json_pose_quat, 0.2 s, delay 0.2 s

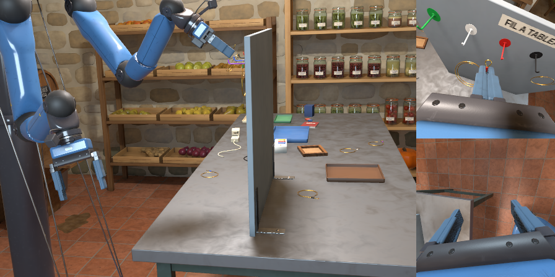R 403 -492 982, 29 -20 -94, -93 -28 -23, 94. L 691 -22 1278, 77 9 -63, 18 -98 8, 4. Base. Camera 1017 -1584 1394, -24 94 -24, 97 24 -5
{"right": {"position": [0.403, -0.492, 0.982], "rotation": [0.009, -0.780, 0.600, -0.177], "gripper": 0.094}, "left": {"position": [0.691, -0.022, 1.278], "rotation": [0.001, -0.898, -0.098, -0.429], "gripper": 0.004}, "base": [0.000, 0.000, 0.000]}

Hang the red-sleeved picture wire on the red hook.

{"right": {"position": [0.403, -0.491, 0.982]}, "left": {"position": [0.691, -0.050, 1.278], "rotation": [0.006, -0.898, -0.096, -0.429], "gripper": 0.000}}
